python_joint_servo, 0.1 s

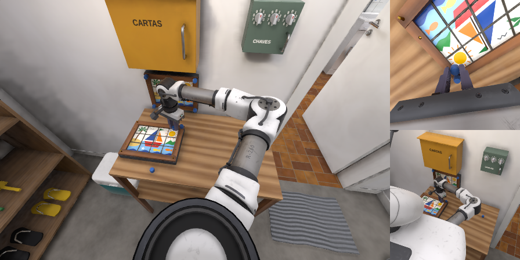R joints 37 94 -96 101 -88 84 -85, 739 116 86, 1 -1 -100, 52 85 0, 21. Torso joints 647. Base. Camera 248 1 635, 65 1 -76, 2 -100 0
arm.servo_j([0.645, 1.640, -1.673, 1.766, -1.532, 1.463, -1.477])
arm.gripper.move(0.021)
torso.move(0.647)
base.move(0.000, 0.000, 0.000)

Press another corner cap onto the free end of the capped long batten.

arm.servo_j([0.480, 1.633, -1.673, 1.663, -1.527, 1.466, -1.415])
arm.gripper.move(0.000)
